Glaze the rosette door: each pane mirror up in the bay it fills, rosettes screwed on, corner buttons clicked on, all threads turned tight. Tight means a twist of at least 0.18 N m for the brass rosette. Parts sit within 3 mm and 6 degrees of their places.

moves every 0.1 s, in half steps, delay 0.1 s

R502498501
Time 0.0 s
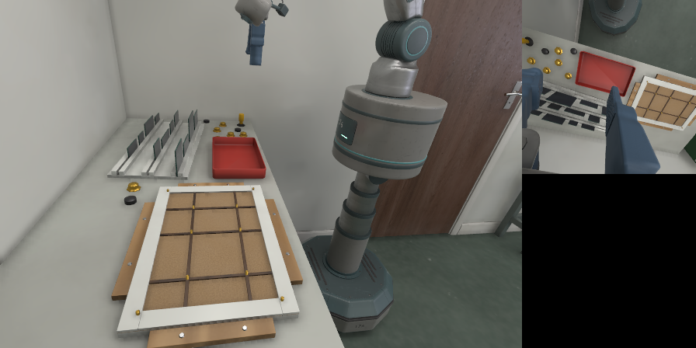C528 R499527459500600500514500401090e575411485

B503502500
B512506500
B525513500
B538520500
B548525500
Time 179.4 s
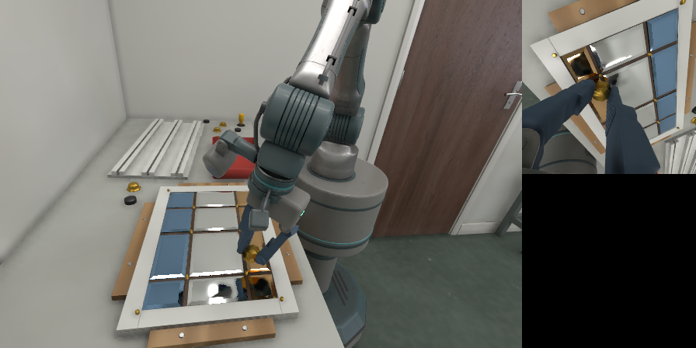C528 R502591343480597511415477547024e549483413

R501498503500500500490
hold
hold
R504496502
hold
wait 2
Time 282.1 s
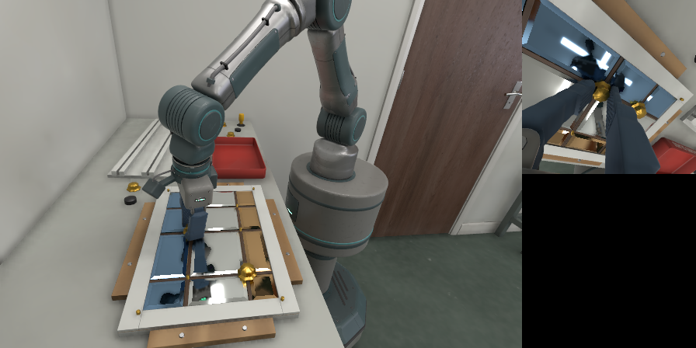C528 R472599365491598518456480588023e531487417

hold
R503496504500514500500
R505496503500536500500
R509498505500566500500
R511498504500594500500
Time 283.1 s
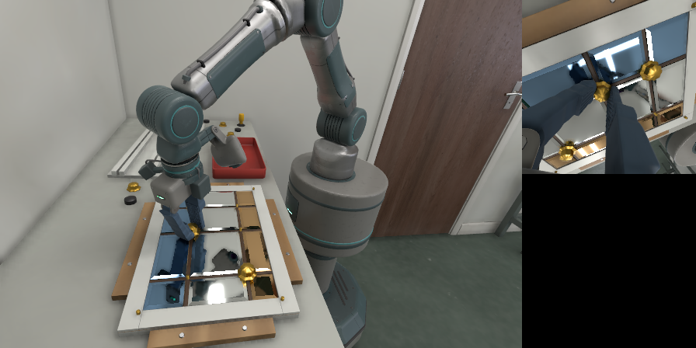C528 R475599364512598516562480576022e525491417

R508498493499624497500
R507498492499624497500
R505498491499622497500
R500498491501622498500
R499498493501622498500
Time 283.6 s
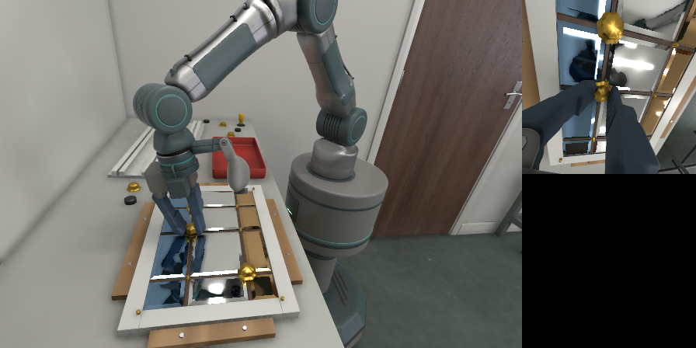C528 R476599361519598497597481484022e525488421

R497498494498624499500
R494498494498624499500
R493498496498624499500
R492498498498622499500
R492498502498620499500
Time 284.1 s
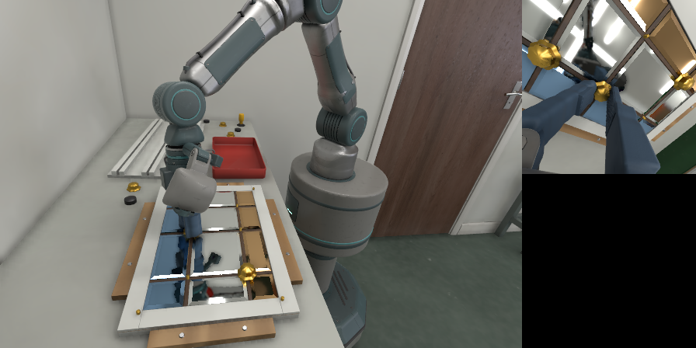C528 R474599359506598482533481408022e529483426

R491498504498618499500
R493498505498618499500
R493498508498614499500
R495498509498612499500
R496498511498612499500
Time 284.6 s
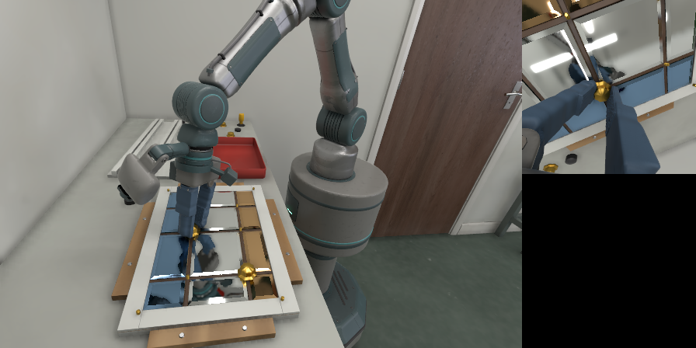C528 R471599359488598485439481423022e534481426

R498498512497612501500
R500498513497616501500
R501498514500616500500
R503498511500598500500
R504498509500572500511
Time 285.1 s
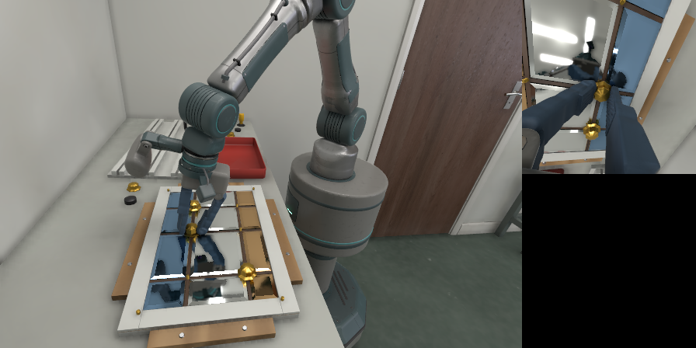C528 R470599362480598500402480498022e535482422

R504498505499540502500
R504496502499516502500
hold
hold
hold
R498498499500476500500
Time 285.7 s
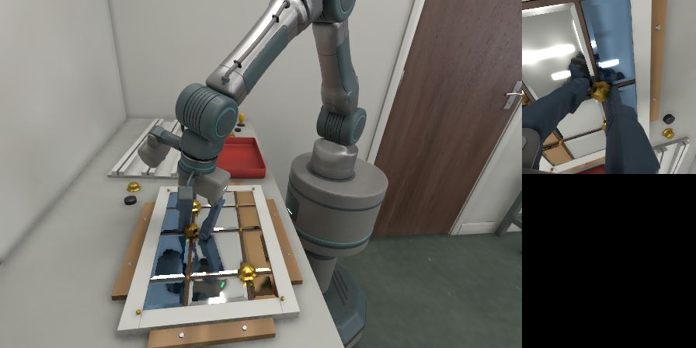C528 R470598363481598506407480532033e534484421

R496496495500448500500
R498496492500414500500
R502496488500392500500
R505496487500384500500
R507496488500384500500
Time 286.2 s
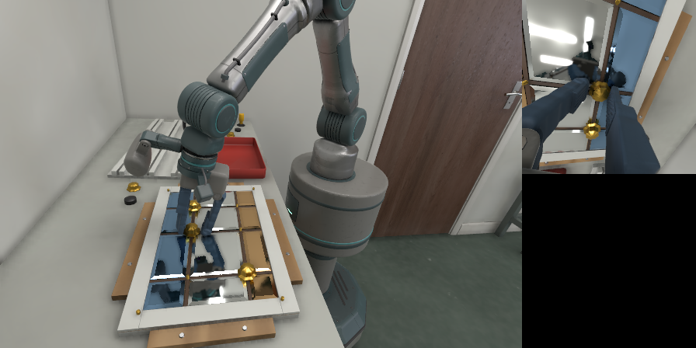C528 R469598361481598495406480472033e534482424

R510496490500386500500
R514498492500386500500
R515498494498386499500
R518498496498384499500
R519496499498382499500
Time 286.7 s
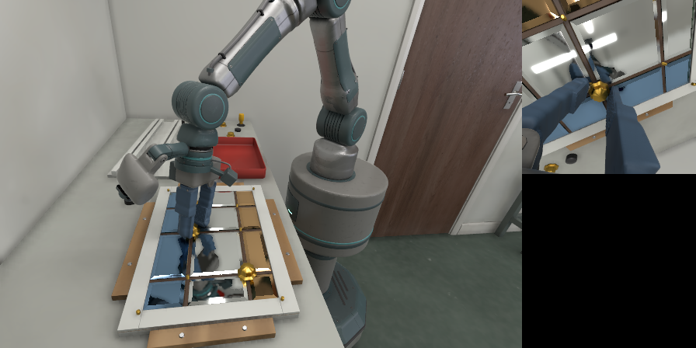C528 R472598358494598482472481406033e531482426

R520496502500378500500
R517498507500376500500
R517498511500376500500
R515498515500376500500
R514498517500376500500
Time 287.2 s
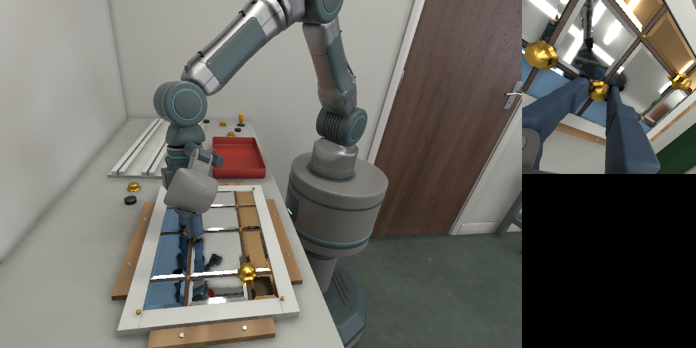C528 R476598359513598486568481429033e527486424

R508498518500376500500
R506498519501376498500
R501496519500378500500
R498498520502378501500
R495498518502376501500
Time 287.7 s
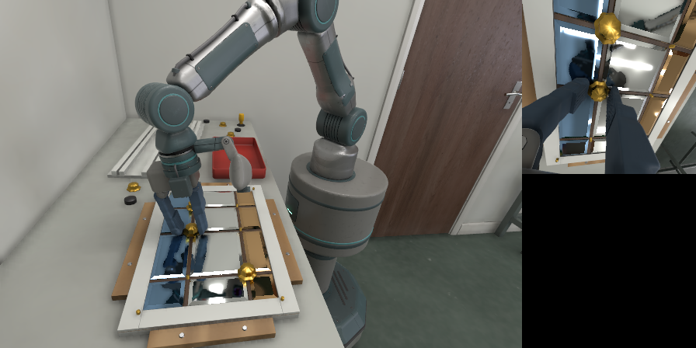C528 R477598363519598505595480525033e525490419

R490498515502376501500
R487498511500390500500
R490500506502412501500
R494500503502444501467
R497500501502474501500
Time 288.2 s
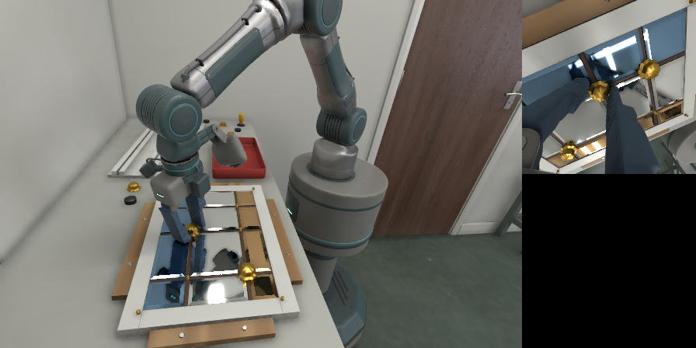C528 R474599365508598518537480591033e527491416

hold
hold
R504498502500514500500
R506498501500536500500
R510498499497568501500
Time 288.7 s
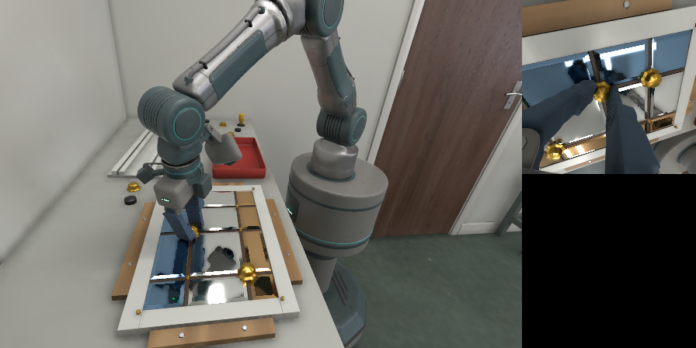C528 R474599365507598519536480591023e526491416

R511498497497598501500
R510498494500618500500
R509498491501624498500
R507498490498624499500
R506498489498624499500
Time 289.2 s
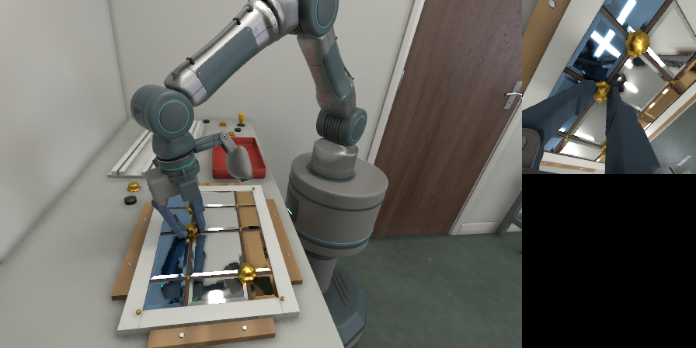C528 R476599363518598506594481529022e524490419

R501498489498626499500
R499498490498626499500
R496498491498626499500
R495498493498626499500
R494498494498626499500
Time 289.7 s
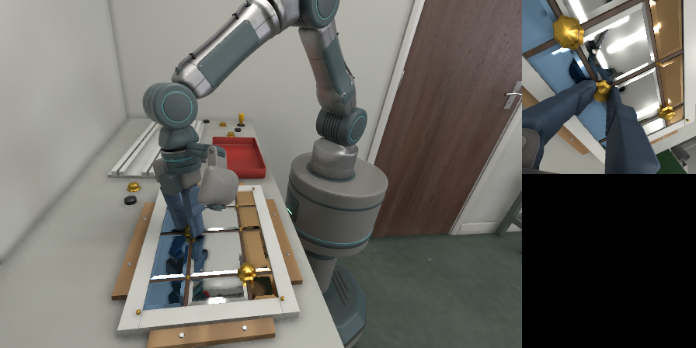C528 R475599359514598487571481432022e527485424

R492498498498624499500
R491498500498624499500
R492498502498622499500
R491498504497618501500
R492498507497616501500
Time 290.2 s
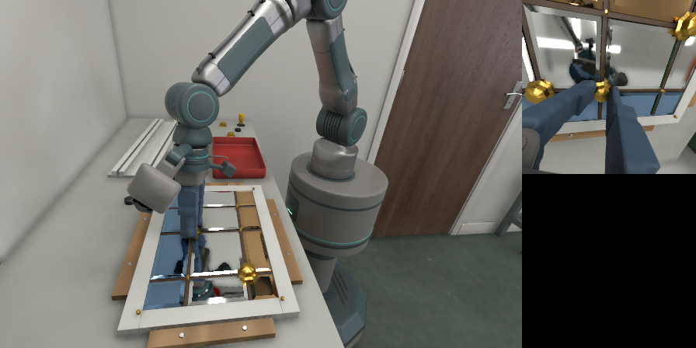C528 R472599359495598482475481405022e532482426

R493498508497614501500
R496498511497614501500
R498498512497614501500
R500498513497616501500
R501498514497616501500
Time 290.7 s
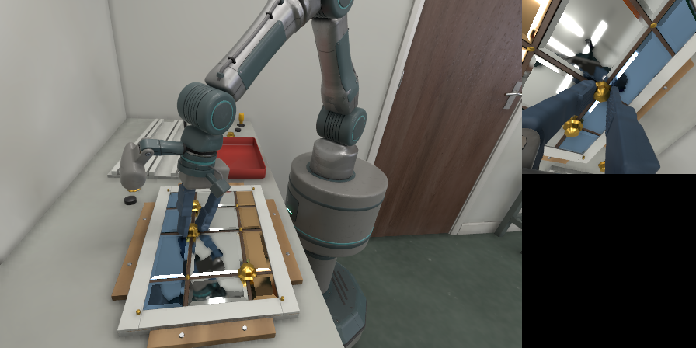C528 R470599361482598494407481467022e534482423

R502498513499600502500
R504498509499576502511
R503498506499544502500
R503496504
hold
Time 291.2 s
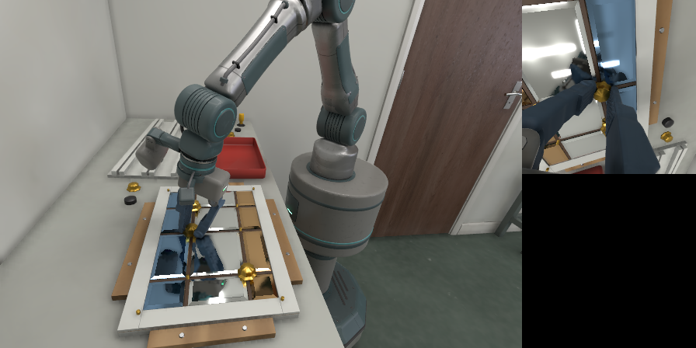C528 R470599363481598506407480531030e534484421

hold
hold
R499496497500478500500
R496496495500450500500
R496496491500416500500
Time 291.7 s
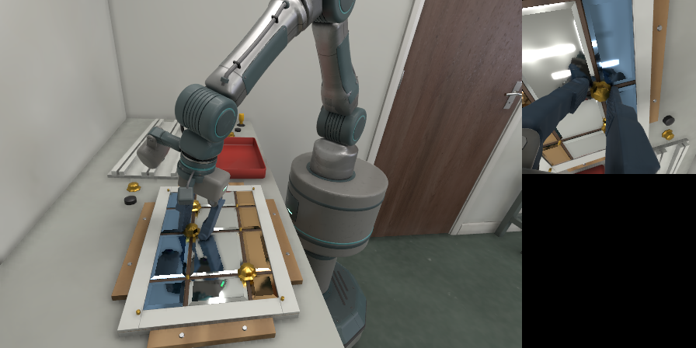C528 R469599363481598505405480522034e534483421

R500496488500392500500
R505496487499384502500
R509496487499384502500
R511496488500386500500
R514496492500386500500
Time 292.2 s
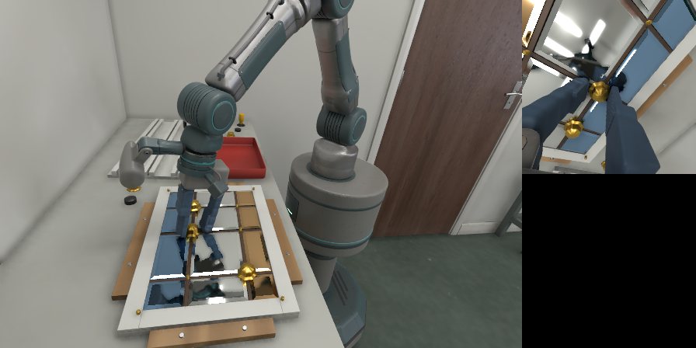C528 R470599359484598488424480438034e534481425

R515498494498386499500
R517496498498384499500
R518498501500382500500
R519498503500378500500
R519498506500376500500
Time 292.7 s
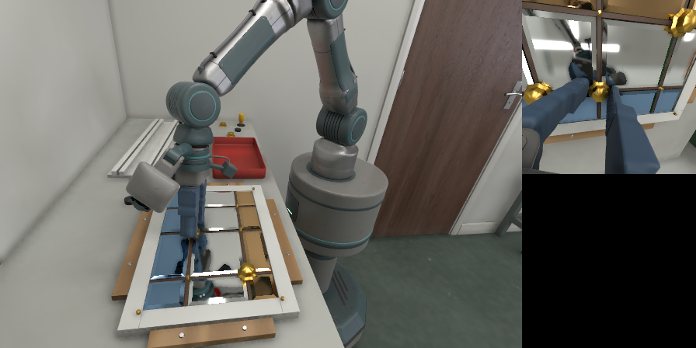C528 R474599358502598481512481403034e530483426

R516496509500376500500
R515496515500376500500
R512498516501376498500
R508498518501376498500
R506498519501378498500
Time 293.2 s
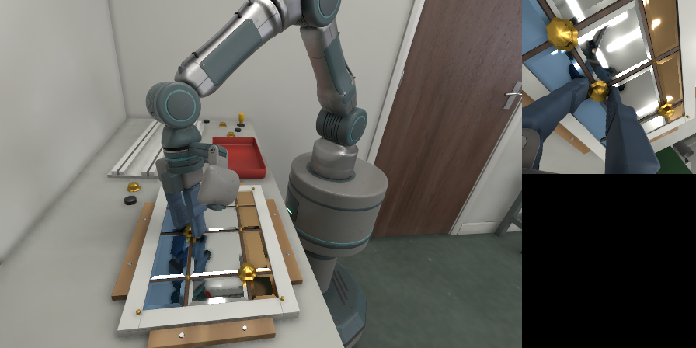C528 R477598360518598493591480464034e525488421

R502498522500378500500
R498498520500376500500
R495498518502376501500
R490498515502376501500
R490498510502390501500
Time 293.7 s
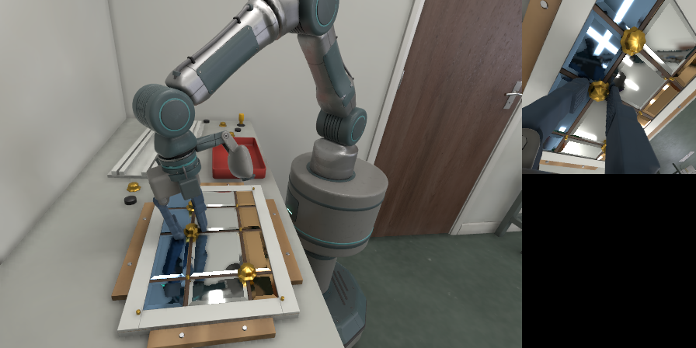C528 R476599364515598513575480563034e525491417

R490498506500412500500
R493498501500444500467
R497500501499474502500
hold
hold
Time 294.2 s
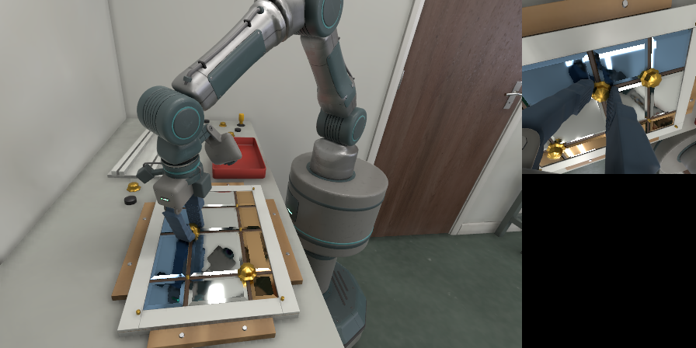C528 R474599365506598518531481593023e527491416

hold
hold
hold
hold
R504498502500522500500
R506500501501546498500
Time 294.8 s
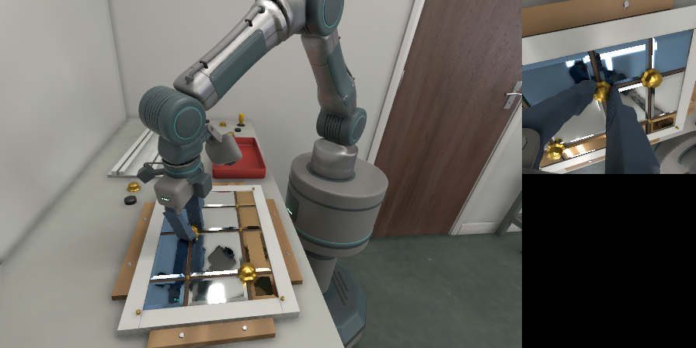C528 R474599365507598518536481591022e527491416

R508500498501576498500
R509500496501596498500
R510500494501608498500
R508500493501606498500
R506500494501584498500
